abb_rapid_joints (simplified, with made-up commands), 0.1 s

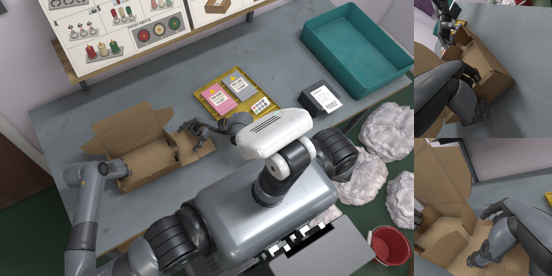R joints -7 32 -35 117 42 -33 45, 445 -16 55, -9 81 -57, 100 9 -4, 54, tips 17 -2 124, 28 94 125, 6 44 75, -13 40 67. L joints -2 60 -18 115 83 -63 -77, 447 277 35, 24 4 -97, 6 100 6, 4, tips 17 -31 107, 25 -54 106, 6 -50 68, -14 -43 55. Torso joints 658. Base. Camera -57 227 1189, 37 -24 -90, -50 -87 3
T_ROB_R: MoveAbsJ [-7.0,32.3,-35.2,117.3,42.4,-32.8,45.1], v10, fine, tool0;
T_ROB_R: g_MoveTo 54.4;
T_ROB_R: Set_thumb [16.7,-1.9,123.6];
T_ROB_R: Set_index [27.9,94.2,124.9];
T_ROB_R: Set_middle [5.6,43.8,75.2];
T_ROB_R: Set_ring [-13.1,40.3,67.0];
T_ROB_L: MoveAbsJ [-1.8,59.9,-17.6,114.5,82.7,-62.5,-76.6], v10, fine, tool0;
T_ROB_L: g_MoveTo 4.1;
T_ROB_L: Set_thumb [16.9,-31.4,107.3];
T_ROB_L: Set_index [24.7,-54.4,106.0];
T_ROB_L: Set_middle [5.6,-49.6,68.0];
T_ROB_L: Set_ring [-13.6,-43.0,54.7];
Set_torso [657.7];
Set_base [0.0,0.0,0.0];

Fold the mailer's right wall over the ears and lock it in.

T_ROB_R: MoveAbsJ [-11.3,23.1,-34.3,116.0,31.8,-33.8,51.5], v400, fine, tool0;
T_ROB_R: g_MoveTo 55.2;
T_ROB_R: Set_thumb [16.8,-2.5,123.6];
T_ROB_R: Set_index [27.8,94.8,124.9];
T_ROB_R: Set_middle [5.6,44.0,75.5];
T_ROB_R: Set_ring [-13.1,40.3,67.1];
T_ROB_L: MoveAbsJ [-1.0,59.2,-18.4,112.9,83.2,-62.9,-77.1], v80, fine, tool0;
T_ROB_L: g_MoveTo 0.0;
T_ROB_L: Set_thumb [18.8,-43.1,103.5];
T_ROB_L: Set_index [24.8,-51.3,105.1];
T_ROB_L: Set_middle [5.6,-48.3,67.8];
T_ROB_L: Set_ring [-13.6,-43.1,56.1];
